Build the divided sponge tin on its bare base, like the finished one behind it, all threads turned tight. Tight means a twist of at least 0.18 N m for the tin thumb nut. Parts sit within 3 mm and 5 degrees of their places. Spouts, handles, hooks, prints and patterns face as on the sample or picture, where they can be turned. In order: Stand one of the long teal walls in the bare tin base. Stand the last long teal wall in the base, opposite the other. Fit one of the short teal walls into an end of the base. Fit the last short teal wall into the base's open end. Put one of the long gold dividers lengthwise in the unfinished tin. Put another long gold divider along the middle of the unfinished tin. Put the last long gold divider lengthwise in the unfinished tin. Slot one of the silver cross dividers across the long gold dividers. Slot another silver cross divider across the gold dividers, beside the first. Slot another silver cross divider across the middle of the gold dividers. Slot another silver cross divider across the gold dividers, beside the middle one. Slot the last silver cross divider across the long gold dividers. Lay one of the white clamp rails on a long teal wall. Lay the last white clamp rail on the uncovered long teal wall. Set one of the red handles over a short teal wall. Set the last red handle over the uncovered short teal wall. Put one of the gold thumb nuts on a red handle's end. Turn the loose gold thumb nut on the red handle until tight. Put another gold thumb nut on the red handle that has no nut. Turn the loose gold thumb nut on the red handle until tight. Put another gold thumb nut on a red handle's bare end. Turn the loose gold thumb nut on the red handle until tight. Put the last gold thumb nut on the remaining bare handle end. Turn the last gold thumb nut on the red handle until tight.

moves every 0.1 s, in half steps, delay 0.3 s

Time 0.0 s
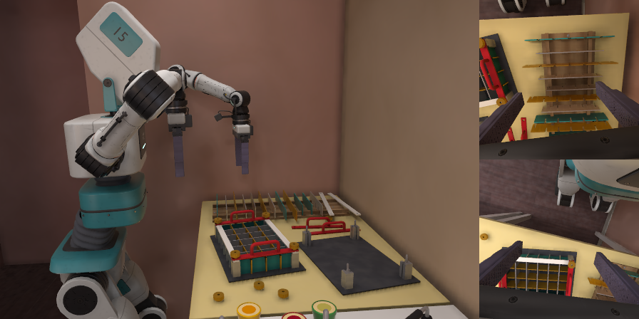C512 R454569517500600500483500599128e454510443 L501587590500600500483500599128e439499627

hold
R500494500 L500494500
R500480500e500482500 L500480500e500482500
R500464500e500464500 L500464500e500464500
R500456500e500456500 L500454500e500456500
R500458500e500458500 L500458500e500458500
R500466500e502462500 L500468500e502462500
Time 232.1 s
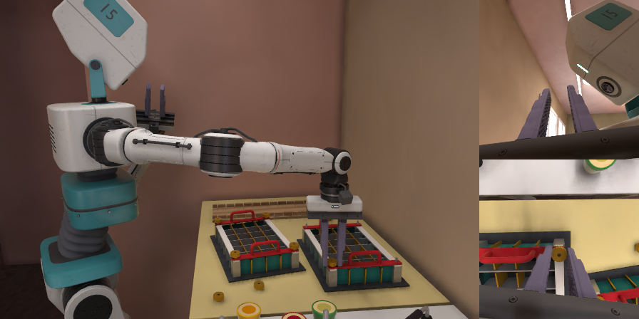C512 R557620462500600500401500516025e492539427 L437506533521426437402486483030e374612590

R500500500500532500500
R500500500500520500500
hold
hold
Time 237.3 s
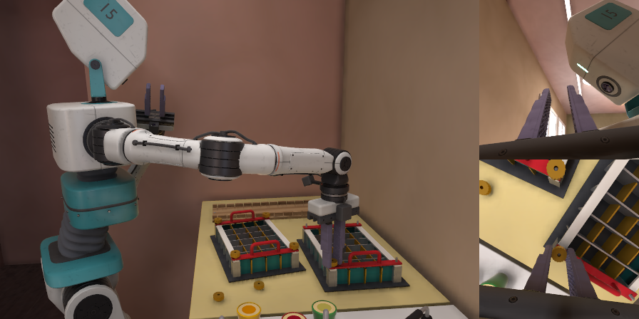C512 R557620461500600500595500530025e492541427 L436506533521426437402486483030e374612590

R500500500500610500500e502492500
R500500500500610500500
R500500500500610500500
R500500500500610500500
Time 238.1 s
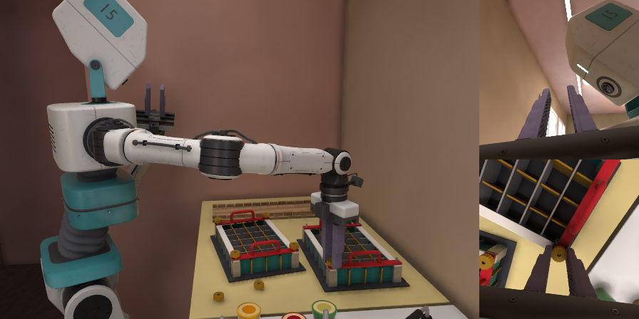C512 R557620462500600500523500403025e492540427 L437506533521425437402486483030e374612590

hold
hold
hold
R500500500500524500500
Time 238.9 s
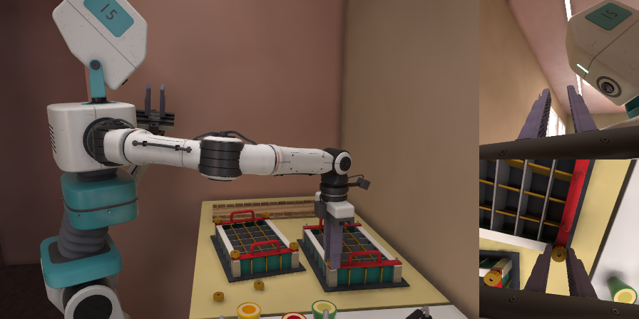C512 R557620462500600500508500400025e492541427 L437506533521426437402486483030e374612590

R500500500500538500500
R500500500500522500500
R500500500500510500500
hold
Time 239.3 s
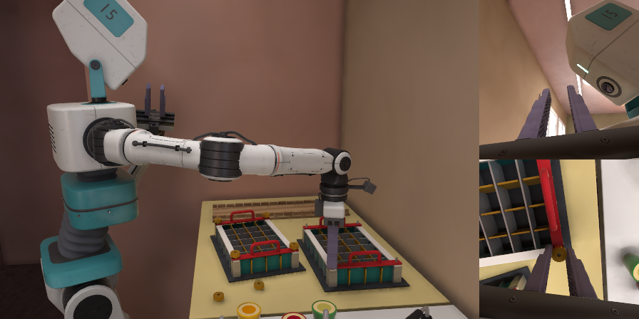C512 R557620462500600500471500404025e492541427 L437506533521426437402486483030e374612590

hold
R500500500500504500515
hold
hold
R500500500500504500500
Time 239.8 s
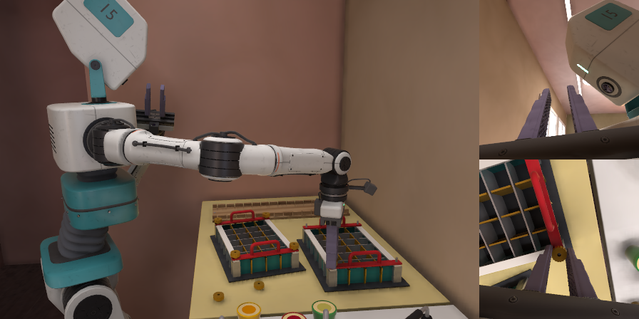C512 R557620462500600500466500406025e492541427 L437506533521426437402486483030e374612590

hold
hold
R500490500
R498472500500498500500
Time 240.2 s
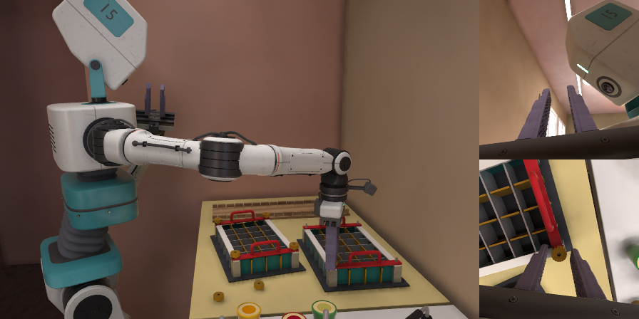C512 R557620462500600500465500406040e491541427 L437506533521426437402486483030e374612590

R476464495500490500500
R441472490500478500500
R415482487500472500500
R403488484500470500500
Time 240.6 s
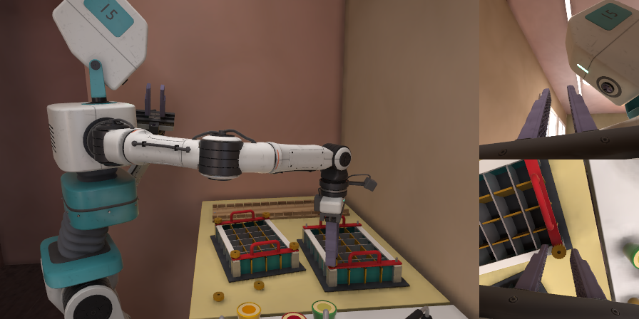C512 R555615461500600500468500405040e490540424 L437506533521425437402486483030e374612590

R399494484500470502500
R397498483502470502500
R395500483502470502500
R395502485500470502500
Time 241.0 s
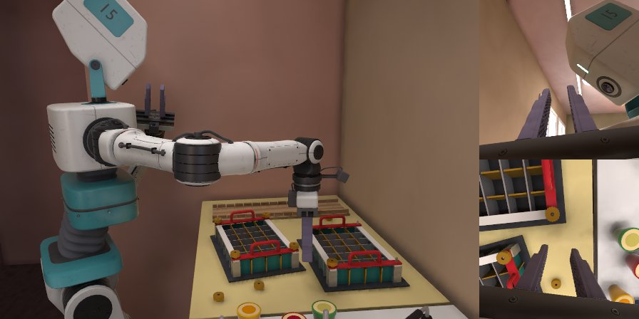C512 R535612458501600500489500401040e478539409 L437506533521426437402486483030e374612590

R395504485500470502500
R397508483499470504500e430506461 Le500500498
R399516484499470504500e429510465
R401526486502470502500
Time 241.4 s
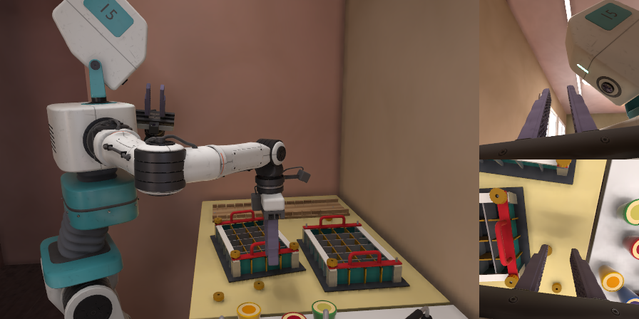C512 R513612455501600500511500401040e463539398 L437506533521426437402486483030e375612590

R409538486502470502500
R427552489500470502500
R453556492500474502500
R476548497500480502500
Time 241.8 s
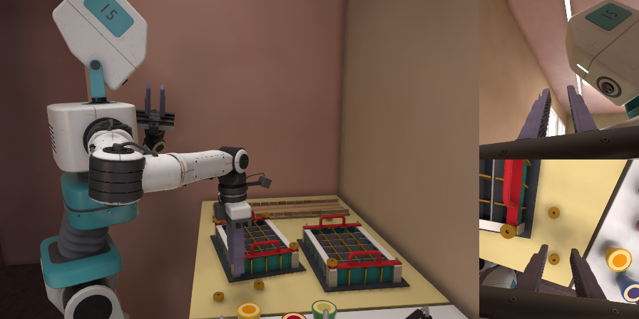C512 R492618451501600500534500406040e447540391 L436506533521425437402486483030e375612590

R492532498500486500500
R500514500
hold
R500500500
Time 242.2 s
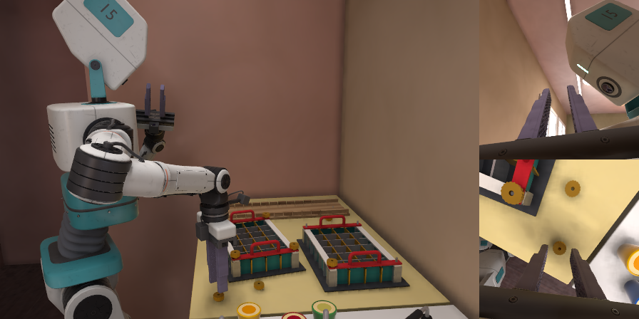C512 R485628450500600500549500413040e445538390 L437506533521426437402486483030e375612590

hold
R500504498
R500512498
R500522498500500502500
R500526500
R500524500e508506500
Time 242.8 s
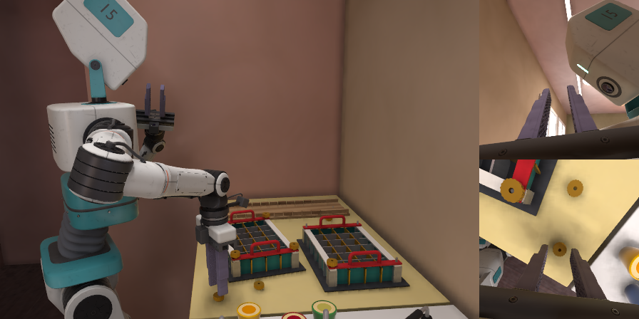C512 R485629450500600500549500413040e445538391 L437506533521426437402486483030e374612590

R502516500
R500508500
R500502500
hold
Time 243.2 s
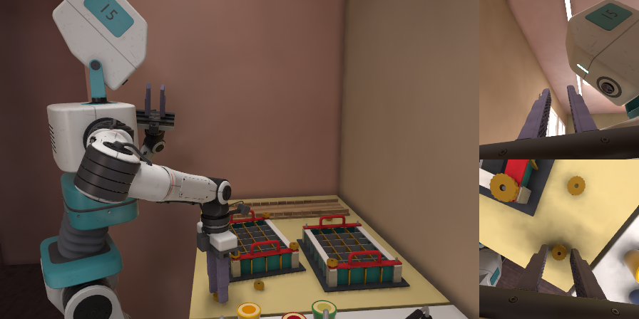C512 R485634450499600500549500413040e448539391 L437506533521425437402486483030e375613591

R500500500500500500460
hold
hold
hold
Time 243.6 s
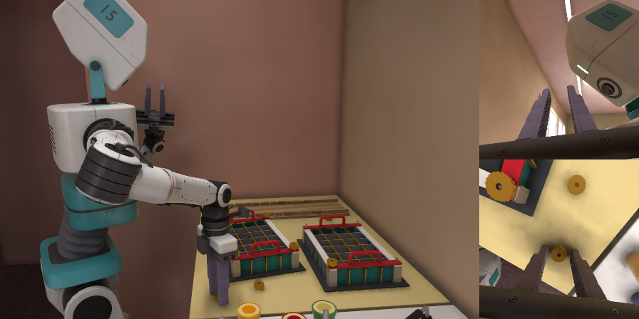C512 R485635450499600500549500413039e448539391 L437506533521426437402486483030e375613591

hold
hold
R500480500500498500500
R502458502500494500500
R509436508500486500500
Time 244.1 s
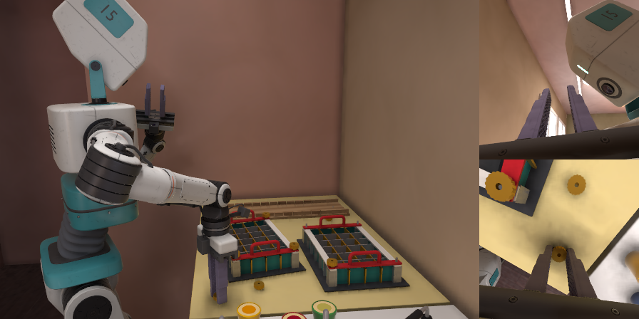C512 R485635450499600500549500413025e448539391 L437506533521426437402486483030e375613591

R517422518500480500500
R530420535500478500500
R543428550500476500500
R557444562500476502500
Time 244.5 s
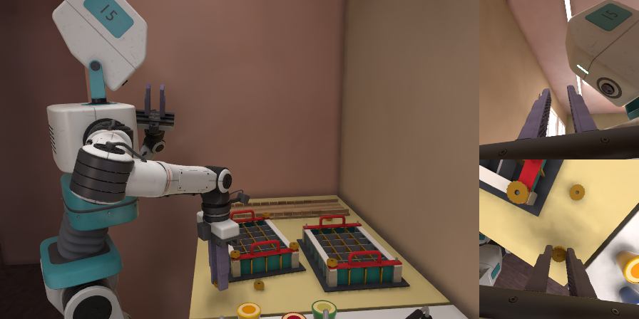C512 R487622452500600500557500418025e446539391 L436506533521425437402486483030e375613591

R563460570500478502500
R567474575500478500500
R568484577500476498500e587492563
R568492577500476498500e580486567 Le493496494
